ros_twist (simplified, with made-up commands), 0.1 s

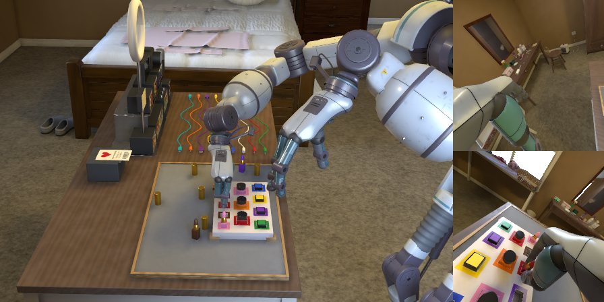R 701 -255 54, 1 0 -100, 44 90 1, 6, tips 22 40 153, 24 77 154, 9 56 78. L 749 258 432, 0 0 -100, -94 -34 0, 119, tips 22 14 152, 30 -130 154, 6 -130 154. Camera 1245 1068 962, -34 -82 -46, -93 38 2

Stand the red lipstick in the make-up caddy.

right_twist: {linear: {x: 0.000, y: 0.000, z: 0.000}, angular: {x: 0.00, y: 0.00, z: 0.00}}
right_gripper: {position: 0.008}
right_thumb: {thumb_x: 0.000, thumb_y: -0.033, thumb_z: 0.001}
right_index: {index_x: -0.005, index_y: 0.023, index_z: -0.001}
right_middle: {middle_x: 0.000, middle_y: 0.000, middle_z: 0.000}
left_twist: {linear: {x: 0.000, y: 0.000, z: 0.000}, angular: {x: 0.00, y: 0.00, z: 0.00}}
left_gripper: {position: 0.119}
left_thumb: {thumb_x: 0.000, thumb_y: 0.000, thumb_z: 0.000}
left_index: {index_x: 0.000, index_y: 0.000, index_z: 0.000}
left_middle: {middle_x: 0.000, middle_y: 0.000, middle_z: 0.000}
